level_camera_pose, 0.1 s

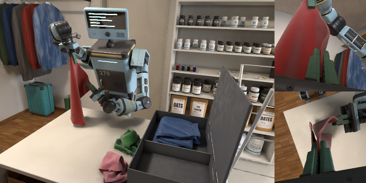R -389 230 1131, 17 95 25, 92 -6 -39, 3. L -313 383 1149, -70 -66 29, 39 -1 92, 4. Base. Camera 1467, 1 35 94, 100 -4 0
R403557533517595525592494461003 L422596537430434529539499592004 B500500500

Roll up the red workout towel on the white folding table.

R402558532522594527587494451000 L422595536428437530539499592007
